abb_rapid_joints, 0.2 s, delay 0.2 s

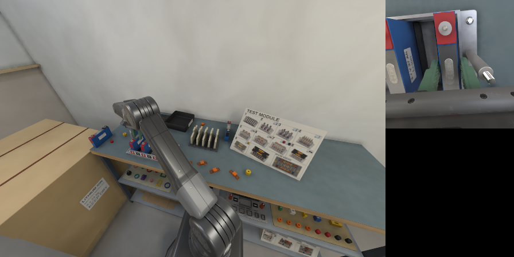R joints -60 64 37 9 84 -122, 434 580 93, -17 0 -99, -1 100 0, 32. Torso joints 530. Base. Head 17 38. Camera -86 29 684, 75 23 -62, 29 -96 0
MoveAbsJ [-59.8,64.1,37.1,8.5,84.0,-121.8], vmax, fine, tool0;
g_MoveTo 32.3;
Set_torso [529.7];
Set_base [0.0,0.0,0.0];
Set_head [17.0,37.9];

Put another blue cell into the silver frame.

MoveAbsJ [-59.8,63.2,36.2,8.5,85.9,-121.5], vmax, fine, tool0;
Set_base [0.0,0.1,0.0];
Set_head [16.8,37.9];
